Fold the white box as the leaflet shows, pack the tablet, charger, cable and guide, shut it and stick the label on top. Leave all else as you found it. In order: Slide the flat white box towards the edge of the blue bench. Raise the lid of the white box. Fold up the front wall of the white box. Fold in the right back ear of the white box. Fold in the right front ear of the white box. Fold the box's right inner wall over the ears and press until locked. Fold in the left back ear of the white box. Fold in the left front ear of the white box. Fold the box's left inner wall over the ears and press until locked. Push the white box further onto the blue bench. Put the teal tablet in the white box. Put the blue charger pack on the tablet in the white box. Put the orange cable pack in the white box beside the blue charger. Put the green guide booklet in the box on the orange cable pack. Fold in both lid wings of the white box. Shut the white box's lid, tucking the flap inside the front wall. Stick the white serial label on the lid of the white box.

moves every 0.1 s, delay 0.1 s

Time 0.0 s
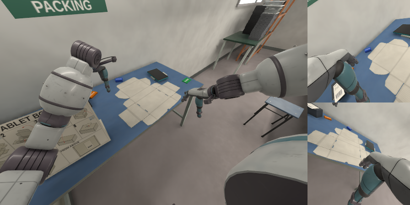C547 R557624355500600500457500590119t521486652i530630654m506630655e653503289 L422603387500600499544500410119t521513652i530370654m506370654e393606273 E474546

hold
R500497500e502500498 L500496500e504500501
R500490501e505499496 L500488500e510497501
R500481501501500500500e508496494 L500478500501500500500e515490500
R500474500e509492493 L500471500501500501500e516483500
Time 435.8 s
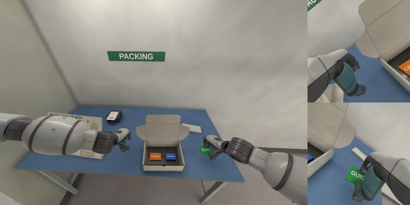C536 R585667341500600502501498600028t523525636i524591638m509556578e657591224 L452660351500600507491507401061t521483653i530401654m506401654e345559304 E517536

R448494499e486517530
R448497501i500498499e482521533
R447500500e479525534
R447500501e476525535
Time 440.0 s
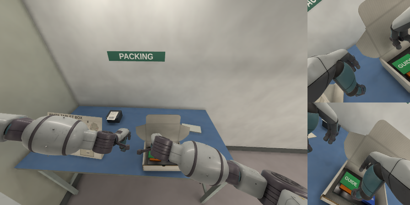C536 R502664343500600502501498600045t521513652i521603653m509554593e610624276 L452660351501600507491507401061t521483653i530401654m506401654e345559304 E517536

B480498504
B465497506
B453497508
B444496510
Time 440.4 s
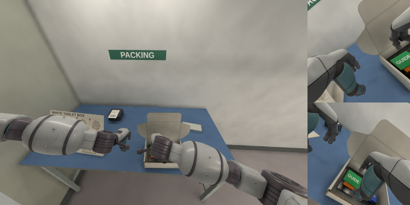C536 R501664342500600501501499600045t521513652i521603653m509554593e610624274 L451661350500600506491506401061t521483653i530401654m506401654e344559301 E517536

B440495511
B440494511
B444495510
B451496509
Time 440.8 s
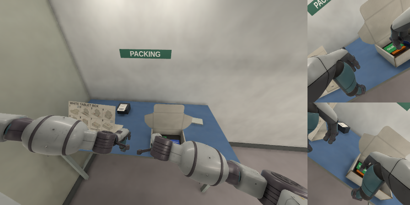C536 R502663343500600502501498600045t521513652i521603653m509554593e611624277 L452660351501600507491507401061t521483653i530401654m506401654e345559304 E517536

B462497507
B475498505
B489499502
hold
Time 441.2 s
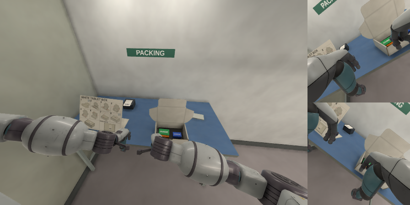C536 R502663344501600503501497600045t521513652i521603653m509554593e611624279 L452660352501600508491508401061t521483653i530401654m506401654e346560306 E517535

hold
hold
hold
hold
